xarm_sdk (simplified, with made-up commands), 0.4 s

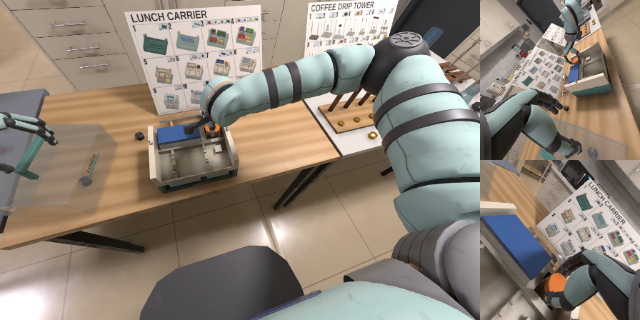R 536 -56 96, 1 1 -100, 100 8 1, 34, tips 12 16 104, 16 61 105, 2 64 105. L 449 285 212, 0 -1 -100, -67 74 0, 61, tips 13 -3 104, 18 -76 105, 3 -76 106. Base. Camera 179 -17 510, 47 -20 -86, -28 -96 7
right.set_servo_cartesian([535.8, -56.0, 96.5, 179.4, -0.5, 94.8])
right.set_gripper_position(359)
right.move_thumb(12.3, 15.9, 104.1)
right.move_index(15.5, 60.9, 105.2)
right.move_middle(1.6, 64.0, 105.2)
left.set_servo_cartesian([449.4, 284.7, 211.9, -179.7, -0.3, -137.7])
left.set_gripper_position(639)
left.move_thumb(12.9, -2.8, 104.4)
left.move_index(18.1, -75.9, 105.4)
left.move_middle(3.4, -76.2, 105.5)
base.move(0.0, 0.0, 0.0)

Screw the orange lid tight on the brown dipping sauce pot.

right.set_servo_cartesian([534.6, -62.3, 87.8, 180.1, -0.1, 84.1])
right.set_gripper_position(200)
right.move_thumb(16.9, 54.7, 88.2)
right.move_index(16.5, 33.1, 95.1)
right.move_middle(3.5, 45.6, 99.5)
left.set_servo_cartesian([449.6, 283.0, 212.5, -179.8, -0.1, -137.7])
left.set_gripper_position(638)
left.move_thumb(12.9, -3.2, 104.5)
left.move_index(18.1, -76.2, 105.4)
left.move_middle(3.4, -76.4, 105.5)
base.move(0.0, -0.1, 0.0)
